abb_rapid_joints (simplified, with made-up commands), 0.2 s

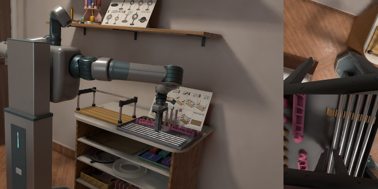R joints 99 74 -122 112 -97 68 -50, 476 -476 33, -1 0 -100, -100 3 1, 21. L joints 93 84 -75 122 -80 104 -118, 419 480 260, 0 0 -100, 39 -92 0, 128. Torso joints 664. Base. Camera -956 -1132 602, 85 47 -22, 50 -86 8
T_ROB_R: MoveAbsJ [99.1,74.4,-122.0,112.4,-96.7,67.8,-49.7], v10, fine, tool0;
T_ROB_R: g_MoveTo 20.9;
T_ROB_L: MoveAbsJ [92.7,84.0,-75.3,122.3,-80.3,104.4,-117.6], v10, fine, tool0;
T_ROB_L: g_MoveTo 128.0;
Set_torso [664.2];
Set_base [0.0,0.0,0.0];

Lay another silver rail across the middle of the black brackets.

T_ROB_R: MoveAbsJ [97.5,74.1,-122.3,112.0,-97.9,66.0,-49.4], v60, fine, tool0;
T_ROB_R: g_MoveTo 20.8;
